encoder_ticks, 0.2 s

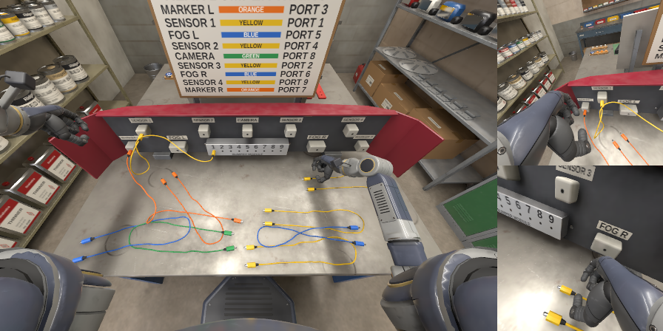R joints 70 38 -68 84 59 -63 -3, 526 -277 834, -3 37 -93, 100 9 0, 14, tips 17 26 106, 17 68 107, 6 43 74, -10 41 65, -21 40 59. L joints 85 74 -54 98 -109 84 -142, 473 446 1103, 19 -32 -93, -87 -50 -1, 15, tips 17 -26 106, 17 -68 108, 6 -43 74, -10 -40 66, -21 -39 60. Torso joints 581. Base. Head 0 52. Camera 108 0 1435, 61 0 -79, 0 -100 0
2841,2479,1279,3004,2718,1328,2018,14,17,26,106,17,68,107,6,43,74,-10,41,65,-21,40,59,3017,2887,1433,3158,810,3003,438,15,17,-26,106,17,-68,108,6,-43,74,-10,-40,66,-21,-39,60,581,0,0,2048,2047,2640

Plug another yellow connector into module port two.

2838,2443,1263,2996,2689,1357,2011,15,17,26,106,17,68,107,6,44,73,-10,41,65,-21,40,58,3017,2887,1433,3158,810,3003,438,15,17,-26,106,18,-68,107,6,-43,74,-10,-41,66,-21,-39,59,581,0,0,2048,2045,2639
